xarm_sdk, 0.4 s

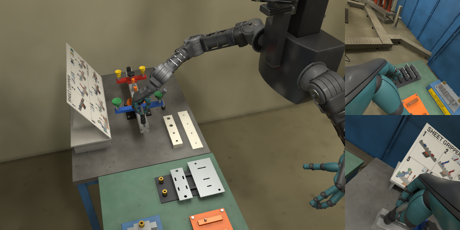R 637 -231 191, 2 -1 -100, 97 -23 2, 9, tips 14 34 123, 24 57 125, 7 60 125, -11 43 56. L 327 542 403, 63 -45 -62, -40 -89 24, 96, tips 15 12 123, 21 -106 124, 4 -106 125, -13 -107 122. Base. Camera 908 959 1202, -26 -71 -65, -93 36 -3
right.set_servo_cartesian([636.9, -231.0, 191.3, 178.7, 0.4, 76.7])
right.set_gripper_position(79)
right.move_thumb(14.5, 34.3, 123.5)
right.move_index(23.8, 56.8, 124.8)
right.move_middle(7.0, 59.6, 125.0)
right.move_ring(-10.7, 42.9, 55.7)
left.set_servo_cartesian([327.1, 542.4, 403.2, 159.1, -48.0, -8.4])
left.set_gripper_position(850)
left.move_thumb(15.0, 12.0, 123.1)
left.move_index(21.1, -105.7, 124.2)
left.move_middle(4.0, -106.2, 125.3)
left.move_ring(-12.6, -106.9, 121.5)
base.move(0.0, 0.0, 0.0)

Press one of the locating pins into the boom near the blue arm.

right.set_servo_cartesian([635.5, -230.4, 170.7, 178.7, 0.5, 76.7])
right.set_gripper_position(0)
right.move_thumb(16.5, 52.3, 117.5)
right.move_index(22.0, 49.2, 121.7)
right.move_middle(6.0, 48.6, 120.0)
right.move_ring(-10.2, 42.4, 56.2)
left.set_servo_cartesian([327.2, 542.4, 403.2, 159.1, -48.0, -8.4])
base.move(0.0, -0.1, 0.0)
